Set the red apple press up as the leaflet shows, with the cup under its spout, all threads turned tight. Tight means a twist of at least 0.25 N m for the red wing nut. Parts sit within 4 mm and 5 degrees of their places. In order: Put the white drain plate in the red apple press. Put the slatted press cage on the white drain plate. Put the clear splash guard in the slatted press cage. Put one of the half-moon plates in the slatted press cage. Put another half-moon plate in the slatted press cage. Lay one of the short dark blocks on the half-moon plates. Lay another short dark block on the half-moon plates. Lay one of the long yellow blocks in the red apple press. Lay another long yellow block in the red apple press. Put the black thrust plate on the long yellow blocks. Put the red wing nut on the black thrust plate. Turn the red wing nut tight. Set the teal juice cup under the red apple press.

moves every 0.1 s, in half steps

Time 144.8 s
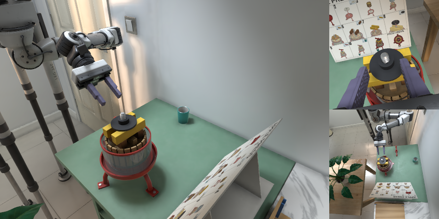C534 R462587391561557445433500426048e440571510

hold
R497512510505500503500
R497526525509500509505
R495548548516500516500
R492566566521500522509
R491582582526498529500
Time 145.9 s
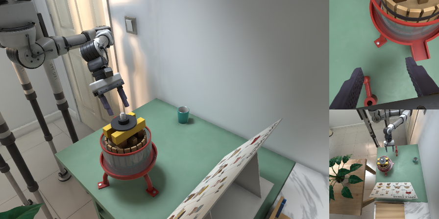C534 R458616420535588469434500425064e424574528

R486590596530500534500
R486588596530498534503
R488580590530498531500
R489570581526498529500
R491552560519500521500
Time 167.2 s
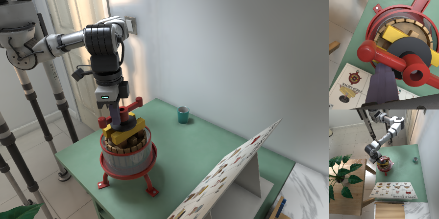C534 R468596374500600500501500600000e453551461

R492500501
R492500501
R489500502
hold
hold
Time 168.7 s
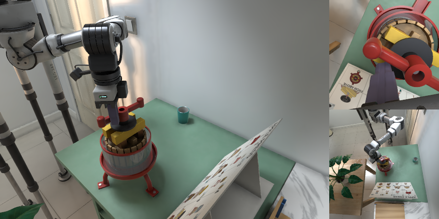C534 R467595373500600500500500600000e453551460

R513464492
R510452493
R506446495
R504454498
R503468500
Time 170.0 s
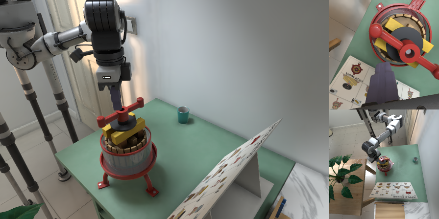C534 R472583373498600500495500600000e452546457

R557530543498456516514
R572536554496444519500
R580540557492438521510
R582542561490436520500
R578544563489434519519
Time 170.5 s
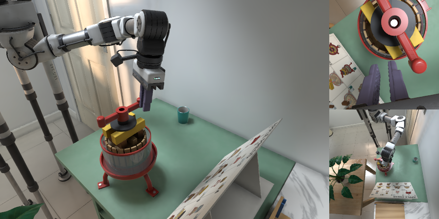C534 R489593386483598491449499586020e453553466

R564546568486434517500
R551548576484436516507
R536550584481436513500
R525552589480436510506
R520552593479436509500
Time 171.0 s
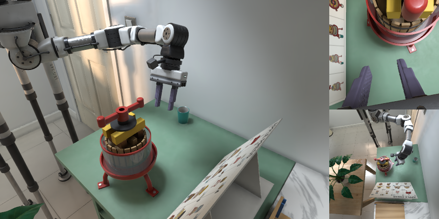C534 R501605406483592466411500545040e450566490

R519552594480436508507
R520554596478434507500
R520554596476436503506
R523554595477436498500
R525552596478436497507
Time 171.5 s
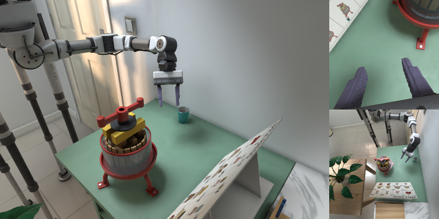C534 R505617427502584446400499495053e433581518

R525552599479436495500
R526554602479436492507
R526554602478436489500
R526552602480436486505
R524548598485440487500
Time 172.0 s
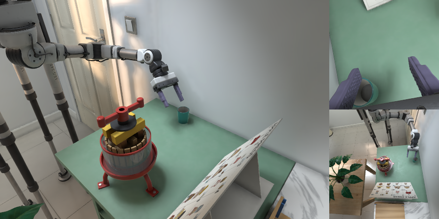C534 R512632455545570444422500437072e409596534

R520542588487446488500
R517532566490460490500
R511520543496474492500
R505510521498488496500
R501504508500496500503
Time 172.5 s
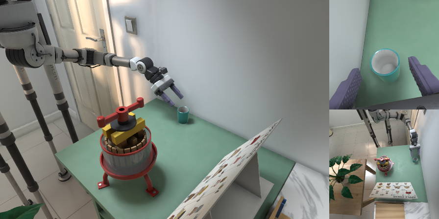C534 R515639470565562457445499416072e398604537

hold
R501500498500500500500
R498500499
hold
hold
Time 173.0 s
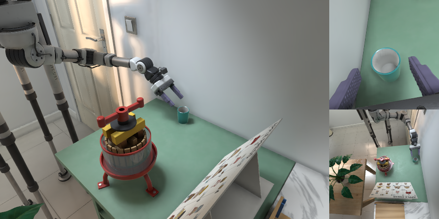C534 R515639470566562457446499416073e397604537

hold
hold
R504504498500500500496
R509512494
R515522489
R520530485
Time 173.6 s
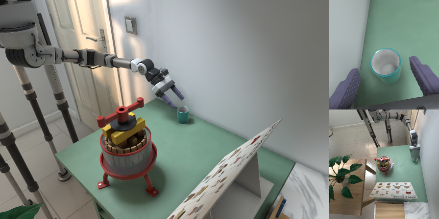C534 R517641469565562457445499416075e399605536

R524536483501498498500
R524540483
R523540485
R518538488
R510532493
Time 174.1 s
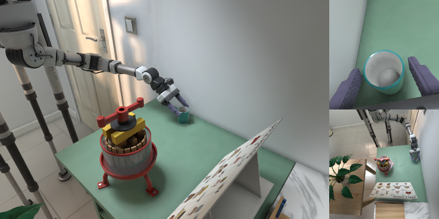C534 R523651465566562457446500416071e404610531

R504526498
R500520500
R500512500
R500506500
hold
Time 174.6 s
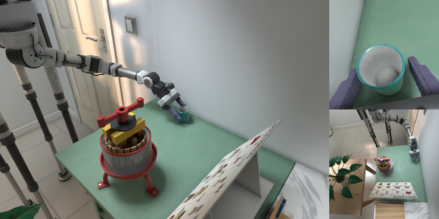C534 R523655464566562458446500416071e404612530

hold
R500498500500500500494
hold
hold
R500500500500500500494
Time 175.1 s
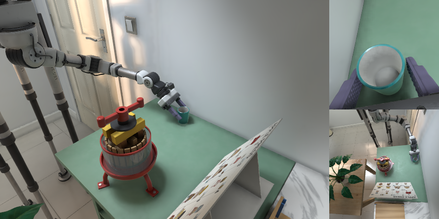C534 R523655464566562458446500416065e404612530

hold
R500500500500500500494
hold
R500500500502500501494
hold
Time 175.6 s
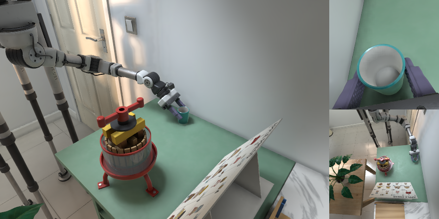C534 R523655464566562458446500416056e404612530

R500500500500500500494
hold
hold
R500496500
R498490499
R492480494500504500500
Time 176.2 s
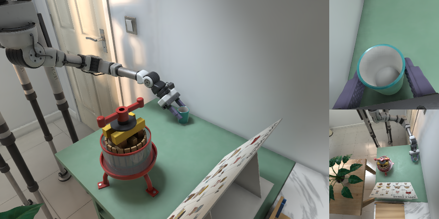C534 R523655464566562458446500416056e404611530

R479478488500508500500
R455480473500514500500
R433488457500522500500
R414494446500530500500
R404500439500534500500
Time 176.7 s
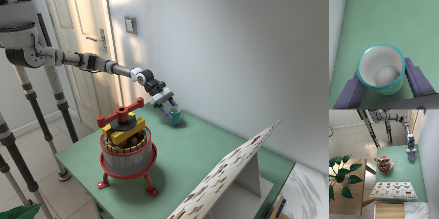C534 R510650456559562449434500425056e399609534

R396502436500534500500
R396502433499534502500
R394502434499536502500
R394502434499536502500
R393502436500536500500
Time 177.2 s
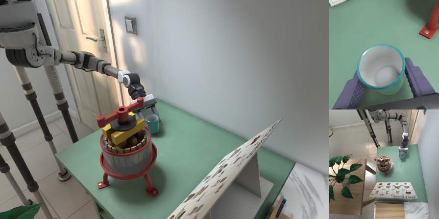C534 R484650440542562433415500447056e392608537

R395502437500534500500
R395504437500530500500e484506501
R399506438500524500500e486510500
R406506443499516502500e485514497
R417506451e483516496
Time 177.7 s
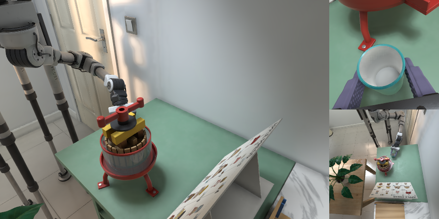C534 R461651425526561426406501467056e387610538

R440504464500504500500e485518494
R461502475e491514496
R482502487
hold
hold
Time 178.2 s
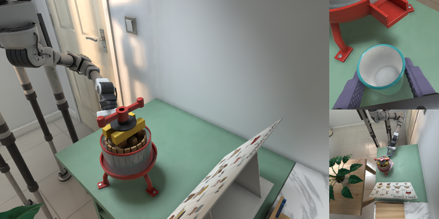C534 R450652418524561425405500470056e385613537

hold
R498500496
R494500488
R490500476
R488500465
R486500458
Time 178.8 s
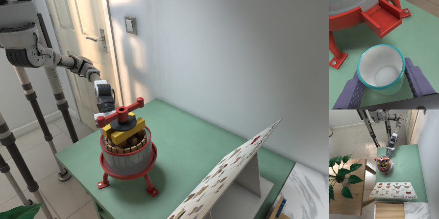C534 R448652413524561425405500470056e387616535

R484502457500498500500
R485504460
R489506467
R492506477
R495508487
